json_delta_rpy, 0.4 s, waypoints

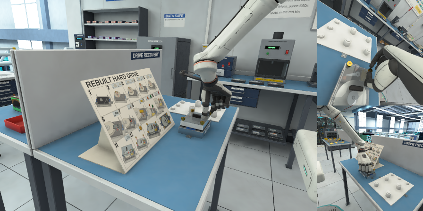R 511 -222 52, -1 -3 -100, -25 -97 3, 8, tips 24 46 154, 25 88 157, 9 62 104, -14 58 90, -31 56 84. Base. Camera 341 658 369, 43 -85 -31, -88 -47 4

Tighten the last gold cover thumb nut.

{"arm": {"position": {"x": -1.8, "y": 0.0, "z": 0.4}, "rotation": {"roll": -0.3, "pitch": -0.2, "yaw": 31.2}, "grip": 0.05, "thumb": {"thumb_x": 0.0, "thumb_y": 0.0, "thumb_z": 1.0}, "index": {"index_x": -0.1, "index_y": -0.2, "index_z": 0.0}, "middle": {"middle_x": 0.0, "middle_y": 0.1, "middle_z": 0.4}, "ring": {"ring_x": 0.0, "ring_y": -0.6, "ring_z": 3.5}, "little": {"little_x": 0.4, "little_y": 0.3, "little_z": 0.2}}}
